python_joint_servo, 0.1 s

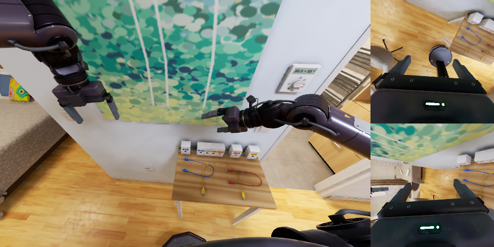R joints 5 87 1 129 -43 9 151, 485 -194 463, 53 62 -57, -3 -66 -75, 110. L joints 147 28 -137 91 -78 48 137, 507 226 541, 0 0 -100, 0 -100 0, 110. Torso joints 905. Base. Camera 137 -16 821, 71 -12 -69, -17 -99 0
right.servo_j([0.095, 1.511, 0.026, 2.256, -0.745, 0.165, 2.640])
right.gripper.move(0.110)
left.servo_j([2.570, 0.487, -2.392, 1.585, -1.361, 0.835, 2.389])
left.gripper.move(0.110)
torso.move(0.905)
base.move(0.000, 0.000, 0.000)

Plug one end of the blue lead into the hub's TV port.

right.servo_j([0.132, 1.353, -0.130, 2.228, -0.663, -0.010, 2.485])
left.servo_j([2.569, 0.485, -2.392, 1.583, -1.361, 0.835, 2.388])
